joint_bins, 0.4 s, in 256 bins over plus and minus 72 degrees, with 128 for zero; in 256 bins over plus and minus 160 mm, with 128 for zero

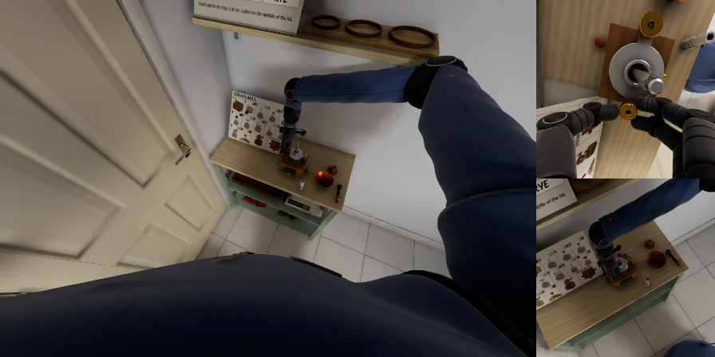R joints 84 16 -110 81 -67 -2 -17, 809 -8 137, -1 1 -100, -99 13 1, 20, tips 0 -21 157, 15 23 159, -15 19 159. Torso joints 930. Base. Camera 127 5 930, 51 7 -86, 13 -99 0

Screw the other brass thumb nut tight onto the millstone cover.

130 127 125 128 130 130 109 0 128 138 123 128 122 125 128 120 124 128 128 128 128
